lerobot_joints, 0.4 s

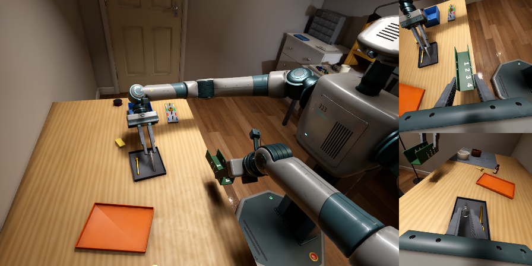R joints 62 43 -49 59 -66 89 -83, 706 -302 855, -2 79 -61, 100 3 0, 24. L joints 102 32 -101 123 -88 48 -5, 498 -34 940, 6 -54 -84, -99 8 -12, 50. Torso joints 620. Camera 815 354 1520, -35 -68 -64, -92 37 10
{"right_j1.pos": 61.5, "right_j2.pos": 43.2, "right_j3.pos": -48.9, "right_j4.pos": 58.7, "right_j5.pos": -66.0, "right_j6.pos": 89.4, "right_j7.pos": -82.8, "right_grip.pos": 18, "left_j1.pos": 102.1, "left_j2.pos": 32.0, "left_j3.pos": -100.7, "left_j4.pos": 123.1, "left_j5.pos": -88.4, "left_j6.pos": 48.2, "left_j7.pos": -4.8, "left_grip.pos": 39, "t1.pos": 619.9}

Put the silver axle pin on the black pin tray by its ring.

{"right_j1.pos": 64.8, "right_j2.pos": 44.2, "right_j3.pos": -55.3, "right_j4.pos": 63.0, "right_j5.pos": -77.2, "right_j6.pos": 88.3, "right_j7.pos": -78.2, "right_grip.pos": 0, "left_j1.pos": 102.1, "left_j2.pos": 31.9, "left_j3.pos": -100.7, "left_j4.pos": 123.0, "left_j5.pos": -88.2, "left_j6.pos": 48.3, "left_j7.pos": -4.7, "left_grip.pos": 31, "t1.pos": 619.9}
